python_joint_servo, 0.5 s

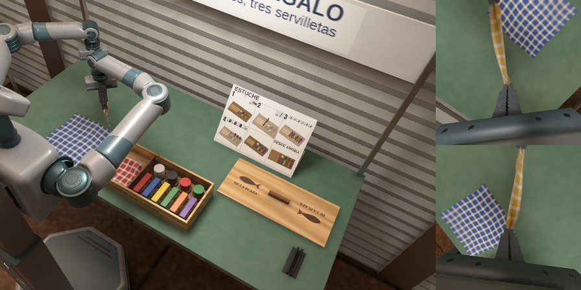R joints 99 5 -92 91 101 -87 36, 547 97 162, -4 3 -100, 76 -65 -6, 2. L joints 104 36 -104 81 102 -89 -87, 688 265 161, -5 4 -100, -76 64 6, 2. Torso joints 693. Base. Camera -308 -882 1390, 59 26 -77, 49 -87 8
right.servo_j([1.725, 0.094, -1.599, 1.595, 1.766, -1.522, 0.630])
right.gripper.move(0.002)
left.servo_j([1.815, 0.621, -1.817, 1.413, 1.784, -1.557, -1.513])
left.gripper.move(0.002)
torso.move(0.693)
base.move(0.000, 0.000, 0.000)

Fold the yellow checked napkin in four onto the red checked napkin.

right.servo_j([1.717, 0.000, -1.592, 1.524, 1.765, -1.508, 0.729])
right.gripper.move(0.003)
left.servo_j([1.823, 0.660, -1.840, 1.394, 1.775, -1.561, -1.648])
left.gripper.move(0.003)
torso.move(0.694)
